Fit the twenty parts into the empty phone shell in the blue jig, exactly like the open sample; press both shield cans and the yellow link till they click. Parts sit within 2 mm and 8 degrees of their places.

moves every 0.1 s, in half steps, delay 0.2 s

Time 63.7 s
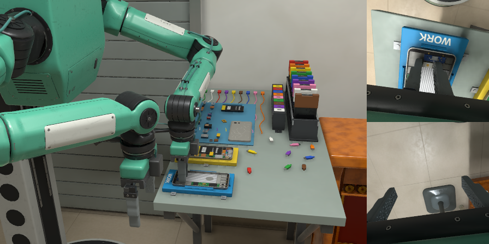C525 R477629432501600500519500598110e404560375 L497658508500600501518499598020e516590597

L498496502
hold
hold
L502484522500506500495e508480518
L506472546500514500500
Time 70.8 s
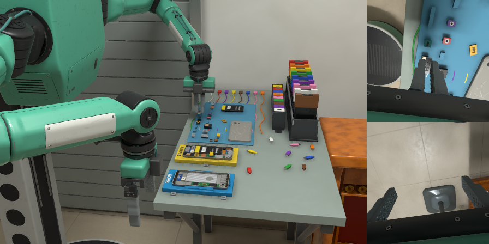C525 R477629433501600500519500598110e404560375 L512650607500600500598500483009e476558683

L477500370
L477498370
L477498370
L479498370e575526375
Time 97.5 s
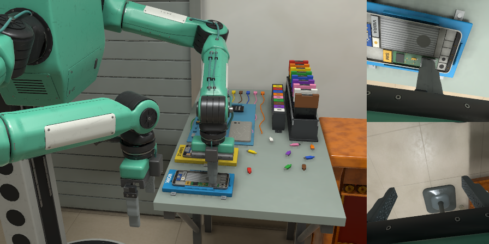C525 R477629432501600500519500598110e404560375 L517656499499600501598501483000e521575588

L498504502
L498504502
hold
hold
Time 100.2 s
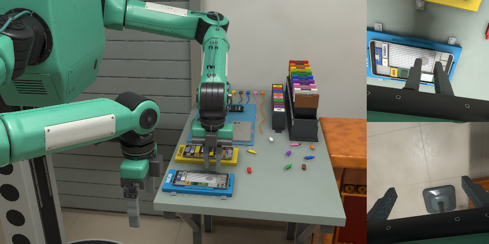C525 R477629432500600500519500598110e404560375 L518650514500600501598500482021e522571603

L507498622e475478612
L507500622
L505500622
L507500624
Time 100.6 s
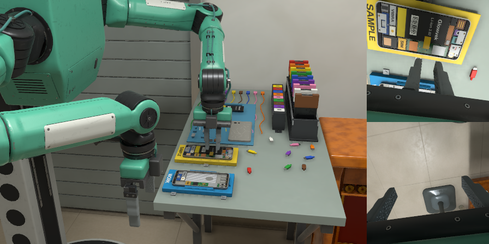C525 R477629432501600500519500598110e404560375 L520649539500600500598500482021e518567628

L507498624e445480603
L507498622e439478599
L507498622e433480593
L507500622e427482589
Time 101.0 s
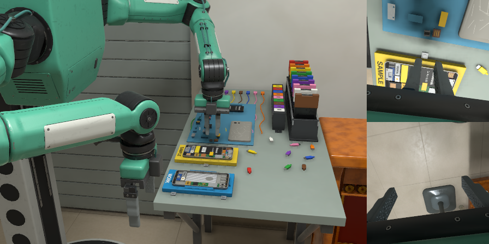C525 R477629432501600500519500598110e404560375 L521649565499600500598501482021e508563651

L507500622e425482579
L507500622500498500500e421484573
L507498622e419482567
L507498622
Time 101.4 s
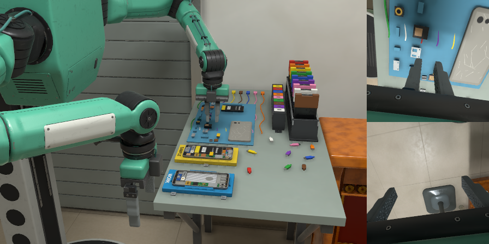C525 R477629433501600500519500598110e404560375 L523649591499600500598501482021e492559671

L507498620
L505502622
L505504618
L505510606
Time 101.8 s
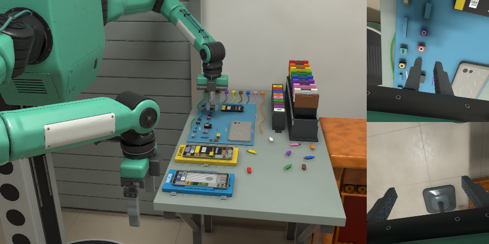C525 R477629433501600500519500598110e404560375 L525649617499600500599501483021e474556684

L505518588502500498500
L503530560
L502536534
L500524514
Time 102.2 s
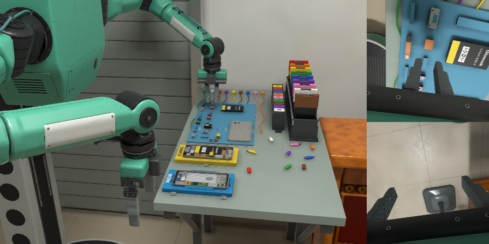C525 R477629433501600500519500598110e404560375 L526652640500600500599500483021e461555691

hold
hold
hold
L498498500
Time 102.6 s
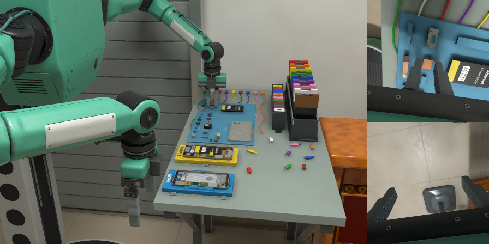C525 R477629433500600500519500598110e404560375 L526657645500600500599500483021e461556691

hold
L498498498
hold
L500498498
hold
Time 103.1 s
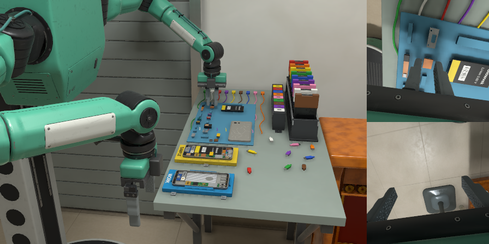C525 R477629433500600500519500598110e404560375 L526657644500600500599500483021e461556691

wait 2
L496500498
L496502498500502500500
L496506500
L498508500
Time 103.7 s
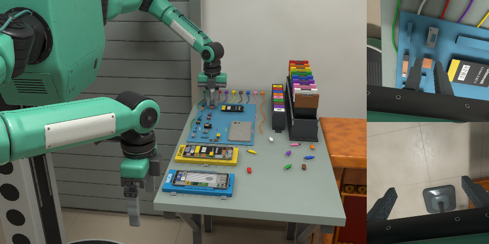C525 R477629433500600500519500598110e404560375 L526657644500600500599500483021e461556691

L498508500
L498506500
L498502500
hold
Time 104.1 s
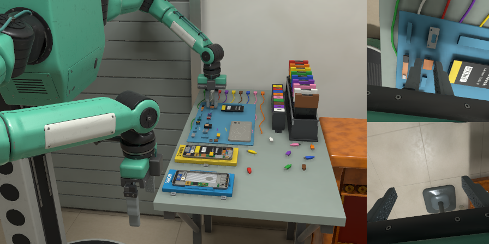C525 R477629433500600500519500598110e404560375 L526659644500600500598500482021e462556690

hold
L498498500500500500497
L498498500500500500496
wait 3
L498498500500500500497
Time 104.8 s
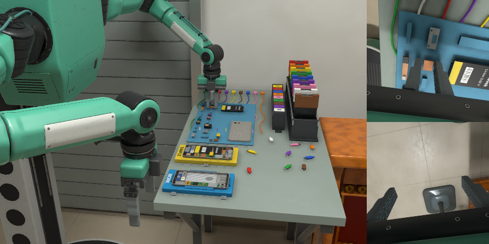C525 R477629433500600500519500598110e404560375 L526660644500600500598500482017e462556690

hold
hold
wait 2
L498486500
L498474496
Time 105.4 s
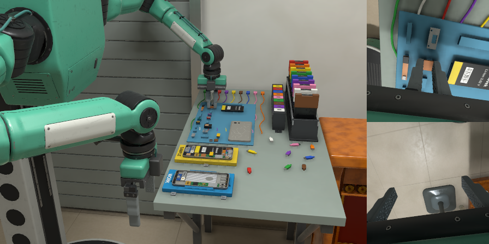C525 R477629433500600500519500598110e404560375 L526660644500600500598501482015e462556690

L496464478
L492462454e510490498
L487466420e532496486
L483474392e552502476
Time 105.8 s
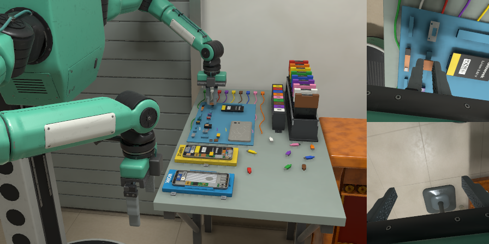C525 R477629433501600500519500598110e404560375 L526654641500600500598500482015e461555691

L481484376e568510467
L479492370e580510457
L477498370e586516447
L477498368e591514439
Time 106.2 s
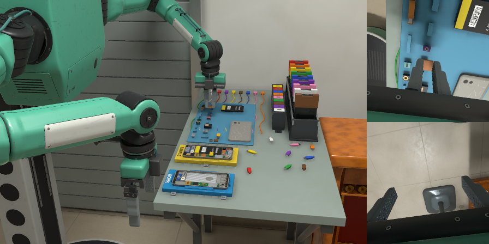C525 R477629433500600500519500598110e404560375 L522650618500600501598500482015e470555686

L477498370e593516427
L479498370
L479498368
L479498370
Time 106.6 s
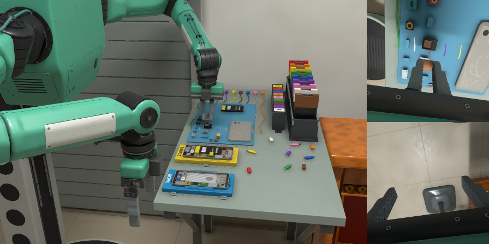C525 R477629433500600500519500598110e404560375 L518650590500600501598500482015e489559673

L477498370e577522393
L479498370498500500500e571518383
L479500370
L479500372
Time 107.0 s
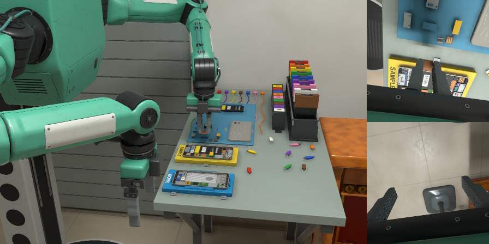C525 R477629432500600500519500598110e404560375 L514649562500600501598500482015e507564652

L477498372
L479498372e533516370
L479500372
L479502374
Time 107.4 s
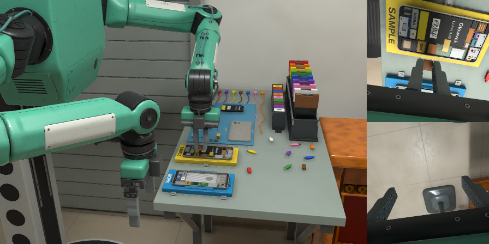C525 R477629432500600500519500598110e404560375 L510650534500600501598501482015e518569625

L481508388
L485516410
L489526440
L492530466
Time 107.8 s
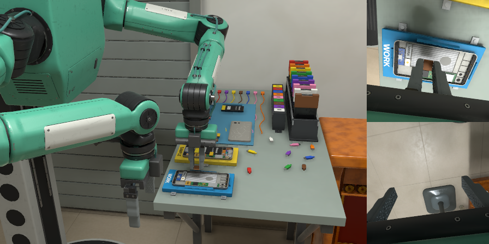C525 R477629432500600500519500598110e404560375 L506651508500600501598501482015e521573599

L498520486
hold
L498500502
hold
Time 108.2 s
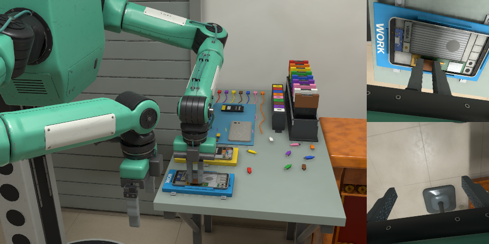C525 R477629432501600500519500598110e404560375 L506656501500600501598500482015e520578589

hold
hold
L500498504
L500498506
hold
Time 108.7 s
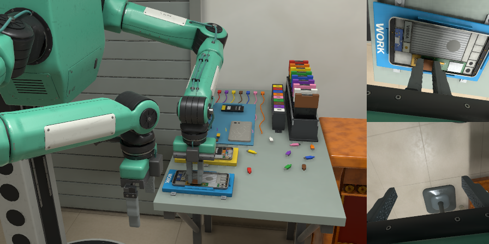C525 R477629432501600500519500598110e404560375 L505656501500600501598500482015e520578589

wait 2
L498500500
L498502500
L498504500
L498506502e500498494
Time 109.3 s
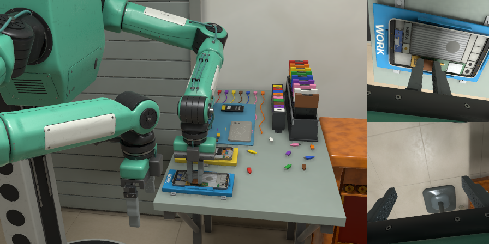C525 R477629432501600500519500598110e404560375 L505656501500600501598500482015e520578589

L498504502
hold
hold
L498498502500500500504
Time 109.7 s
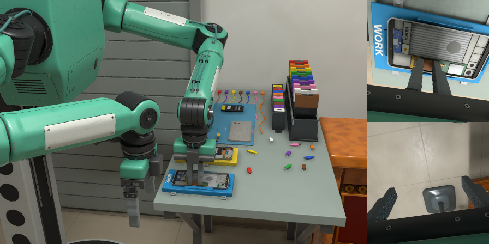C525 R477629432501600500519500598110e404560375 L505658501500600501598500482015e520578589

hold
hold
hold
L498496502
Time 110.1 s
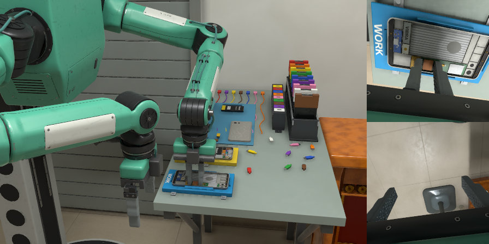C525 R477629432501600500519500598110e404560375 L505658501500600501598500482019e520578589

L498486502
L500476502
L500482502
L500492502
hold
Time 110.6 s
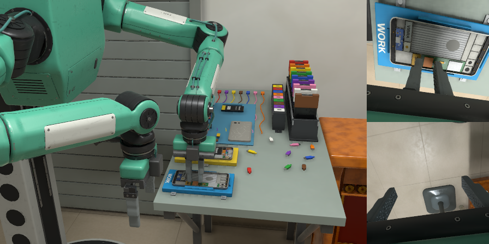C525 R477629432501600500519500598110e404560375 L505655501500600501598500482019e520577589

hold
L498502502500500500480
L498504504
L498506504
L498508502
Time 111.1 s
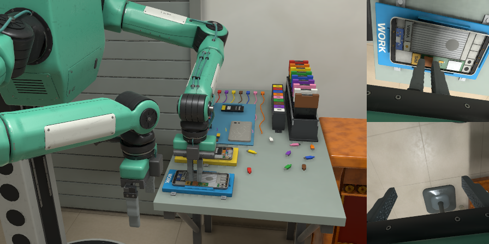C525 R477629432501600500519500598110e404560375 L505655501500600501598501482001e520577589

L498508502
L498506502
L498504502
L498502502
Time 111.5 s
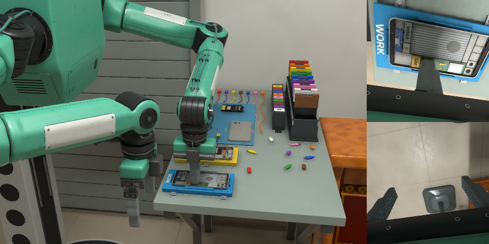C525 R477629432501600500519500598110e404560375 L505657501500600501598501482000e520578589

hold
L498500502
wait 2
L498502502
L498506502
L498510502
L498512502
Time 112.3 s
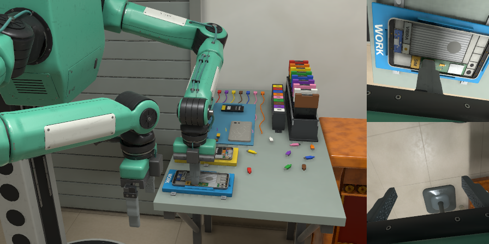C525 R477629432501600500519500598110e404560375 L505658501500600501598500482000e520578589

hold
hold
hold
R500498502 L500504502
L500496502
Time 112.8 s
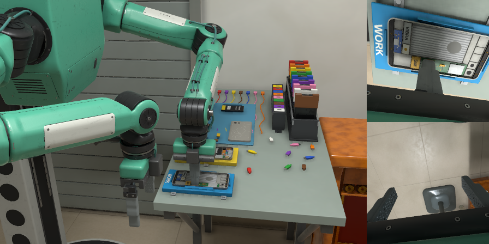C525 R476629432501600500519500598110e404560375 L505658501500600501598500482000e520578589

L500486502
L498478502
L498482504
L498492504
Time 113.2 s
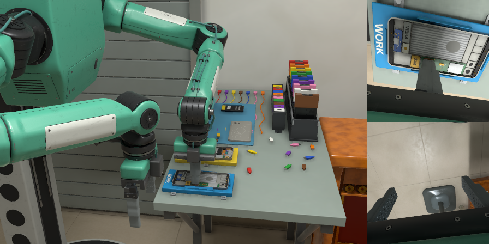C525 R477629432500600500519500598110e404560375 L505656501499600501598501482000e520578589

hold
hold
L500486522500492500518
L502472550500480500500
L505472584500468500500e507480582
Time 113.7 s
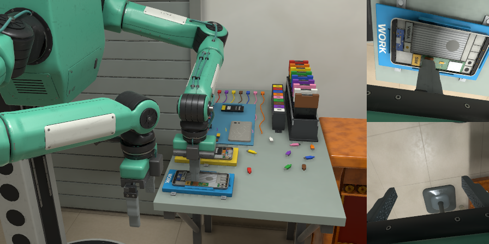C525 R477629432501600500519500598110e404560375 L505655501500600501598501482000e520577589

L505480610500458500500e501484606
L505488626500452500500e491490624
L507494632500450500500e479494632
L507498634500448500500e469492634
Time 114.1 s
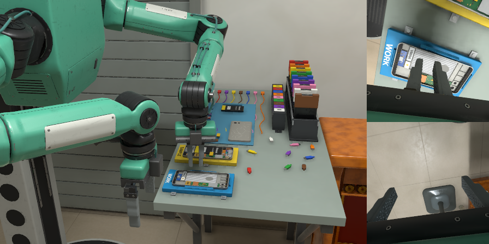C525 R477629432501600500519500598110e404560375 L506650517500600501600500504018e521574606

L505500632500448500500
L505500632500448500500
L507498632502450500500
L507498632502450500500
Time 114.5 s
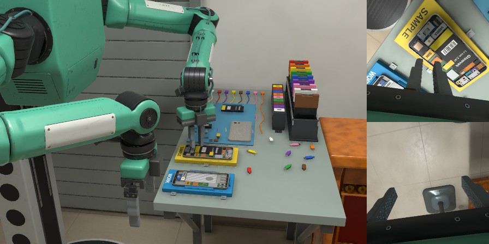C525 R477629432501600500519500598110e404560375 L508649545500600500591500541018e515572635

L507500632500448500500e421476613
L505500634500448500500e413470607
L507500634500450500500
L507502632500450500500
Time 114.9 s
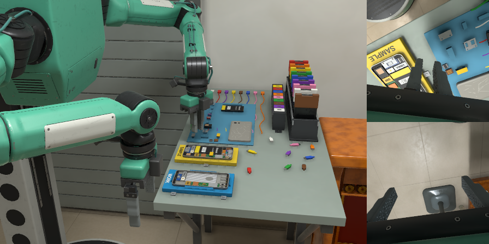C525 R477629432501600500519500598110e404560375 L509649573500600500569500572018e499569661

L507504628502450500500
L505510614502454500500
L503518596500462500500
L503530566500474500500
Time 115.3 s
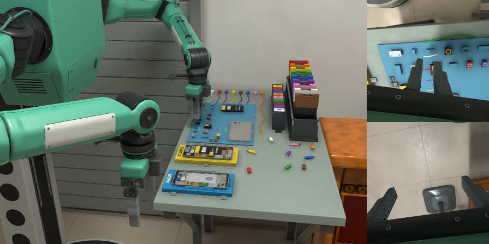C525 R477629433501600500519500598110e404560375 L511650601500600500537500593018e478563681

L502536538500486500500
L500524516
hold
L498498500
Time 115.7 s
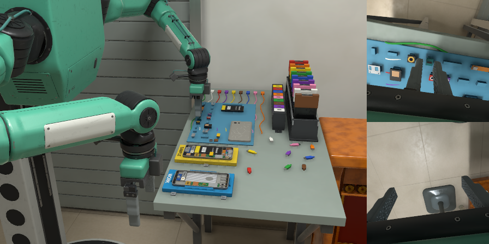C525 R477629433501600500519500598110e404560375 L512656616500600500518500598018e467561687

hold
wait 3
L498498496
hold
hold
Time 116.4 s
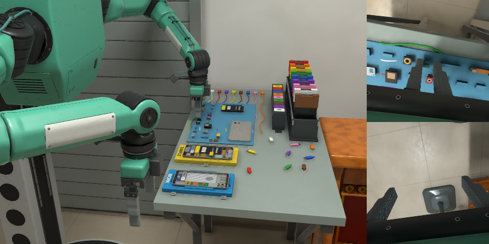C525 R477629433500600500519500598110e404560375 L512657617500600500517500599018e467561687

L500500500500498500500
hold
hold
L498500502
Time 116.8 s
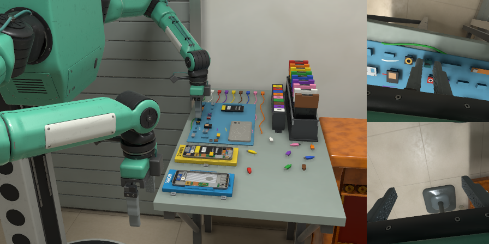C525 R477629433501600500519500598110e404560375 L512657616500600500517500599018e468561687

L498504502
L498508500
L498508500
L498506500
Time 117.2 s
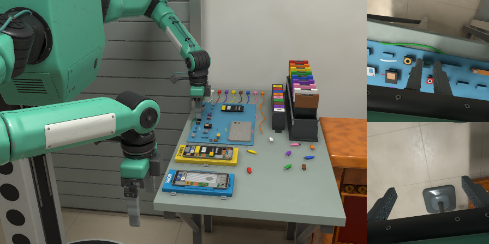C525 R477629433501600500519500598110e404560375 L512658617500600500516500599018e468562687

L498504500
hold
hold
hold
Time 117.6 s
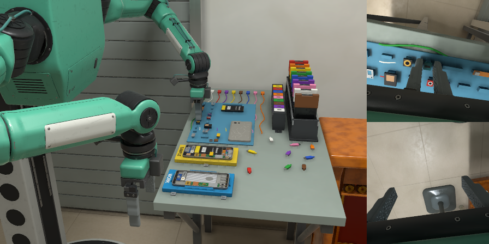C525 R477629433500600500519500598110e404560375 L512659617500600500516500599018e468562687

L498498500500500500497
hold
L498498500500500500497
hold
hold
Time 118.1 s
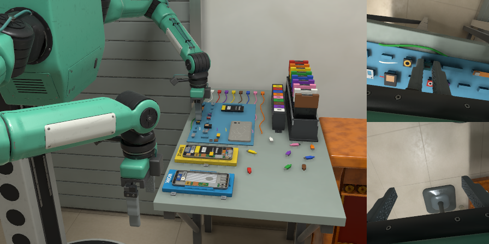C525 R477629433500600500519500598110e404560375 L512659617500600500516500599012e468562687

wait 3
L498488500
L498476498
L500466480e512488496
L504462456
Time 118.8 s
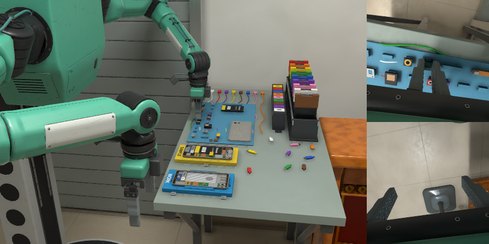C525 R477629433500600500519500598110e404560375 L512658617500600500516500599013e468562687

L509466422
L511476394
L513486378
L511492372
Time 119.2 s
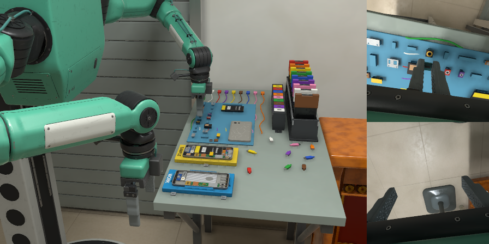C525 R477629433501600500519500598110e404560375 L513651604500600500516500599013e474562684

L511496372e597530405
L511498372e593524395
L511498372
L511498372
